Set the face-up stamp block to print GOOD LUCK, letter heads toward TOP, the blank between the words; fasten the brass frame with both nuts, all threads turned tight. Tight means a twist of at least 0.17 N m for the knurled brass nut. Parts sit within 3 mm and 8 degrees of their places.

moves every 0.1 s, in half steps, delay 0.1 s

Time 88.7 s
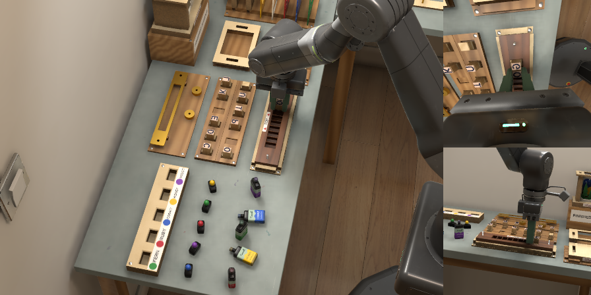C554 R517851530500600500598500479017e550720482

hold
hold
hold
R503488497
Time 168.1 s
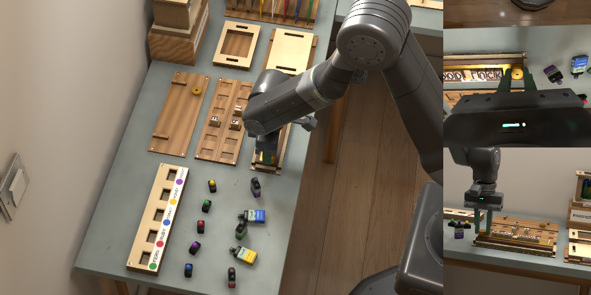C554 R509850493500600500483500401023e546713460

hold
R501498498500500500510
R501498498500500500508
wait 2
R502500501500474500500
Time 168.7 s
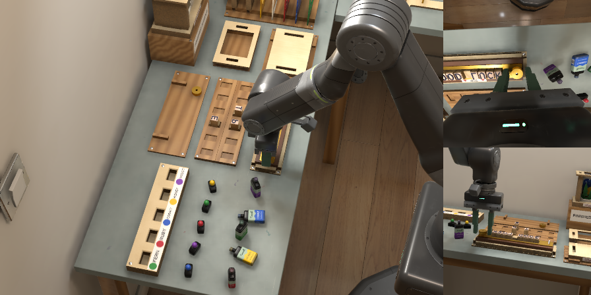C554 R509850493500600500483500401033e546713460

R502500501500432500500
R503498499500402500500
R503498499500392500500
R503498499500390500500
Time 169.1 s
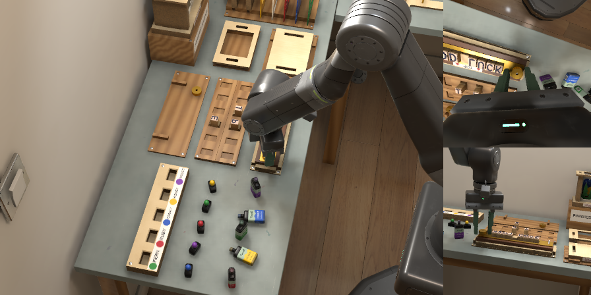C554 R509850493500600500526500403031e546713460

R502500501500390500500
R500498500500390500500
R501498498500392500500
R501498498500392500500
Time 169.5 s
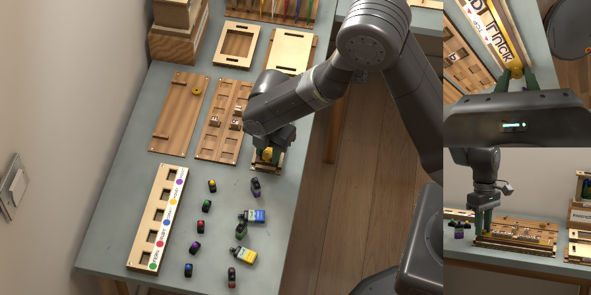C554 R509850493500600500589500454031e546713460

R503500499500390500500
R502500501500390500500
R503498499500390500500
R501498498500392500500
